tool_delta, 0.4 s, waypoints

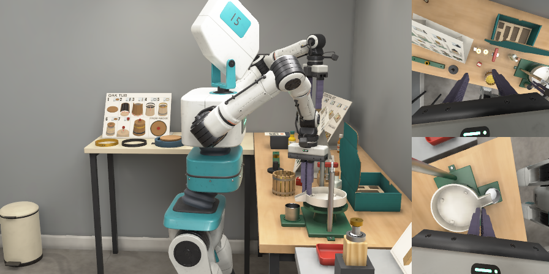R 347 572 1647, 1 100 -2, -86 1 51, 5. L 445 327 2039, 0 100 0, 30 0 -95, 70. Base. Camera 679, 0 22 98, 100 1 0

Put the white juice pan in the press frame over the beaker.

R499500512500500500495 L500500500 B500500500
